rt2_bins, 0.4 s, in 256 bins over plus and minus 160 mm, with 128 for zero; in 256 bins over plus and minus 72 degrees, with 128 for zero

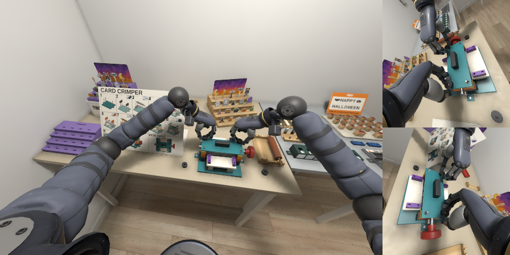R 542 -91 111, -1 -1 -100, 35 94 -1, 17, tips 15 30 124, 24 62 124, 6 63 124, -10 41 58, -21 40 53. L 530 59 112, 0 1 -100, -43 90 1, 17, tips 15 -30 124, 24 -64 125, 6 -61 124, -10 -40 58, -22 -40 53. Base. Camera 131 20 522, 72 18 -67, 25 -97 0

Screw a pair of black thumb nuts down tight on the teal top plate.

0 129 129 128 128 128 53 203 126 108 134 129 136 130 128 137 131 128 127 129 128 127 129 128 127 128 128 128 53 205 126 136 130 129 124 129 128 127 127 128 128 128 128 129 129 128 128 128
